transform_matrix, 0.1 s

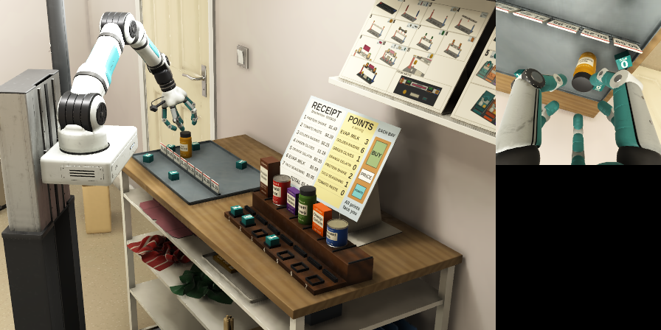R 225 682 143, 34 11 -93, 5 99 13, 68, tips 0 -42 146, 40 -13 147, 25 34 146, -25 34 147, -40 -13 147. Base. Camera 746 -1948 1003, -10 93 -36, 99 10 0
matrix: -0.937 0.051 0.345 0.225 0.092 0.990 0.106 0.682 -0.336 0.131 -0.933 0.143; gripper: 0.068; thumb: 0.000 -0.042 0.146; index: 0.040 -0.013 0.147; middle: 0.025 0.034 0.146; ring: -0.025 0.034 0.147; little: -0.040 -0.013 0.147
base: 0.000 0.000 0.000

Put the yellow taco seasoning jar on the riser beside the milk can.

matrix: -0.937 0.050 0.345 0.225 0.092 0.990 0.106 0.682 -0.336 0.131 -0.933 0.141; gripper: 0.067; thumb: 0.000 -0.040 0.146; index: 0.039 -0.013 0.147; middle: 0.024 0.033 0.146; ring: -0.024 0.032 0.147; little: -0.038 -0.013 0.147
